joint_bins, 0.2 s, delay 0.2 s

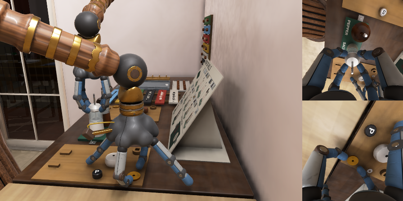R joints 36 56 -97 56 63 -66 -47, 753 -284 15, 1 0 -100, 25 97 0, 46, tips 0 -33 163, 143 0 161, 0 33 163, -146 0 157. L joints 15 76 -119 94 71 -63 -32, 565 -42 126, 0 0 -100, 50 87 0, 49, tips 0 34 179, 35 0 179, 0 -35 179, -34 0 179. Torso joints 563. Base. Camera 862 -802 390, -11 95 -30, 99 11 -1

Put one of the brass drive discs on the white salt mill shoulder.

128 128 128 127 128 128 128 60 128 128 128 128 128 128 128 128 128 128 128 128 131 138 133 139 135 123 132 79 128 128 128 128 128 128 128 129 128 128 128 128 128 128 128 128
